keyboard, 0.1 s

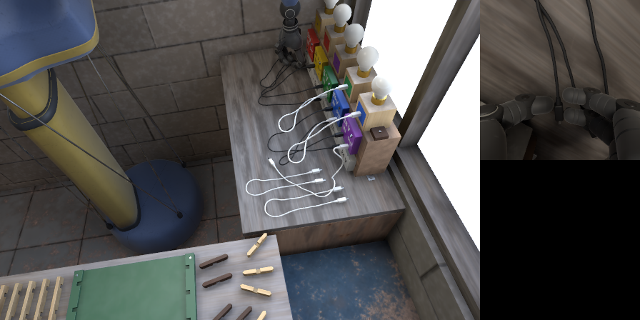R 135 900 1146, 5 100 4, -62 0 78, 12, tips 0 -20 159, 15 12 160, -15 16 160. Camera 1683, -8 81 58, 100 10 0

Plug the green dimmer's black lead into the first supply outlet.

> x2 index 0 -1 0
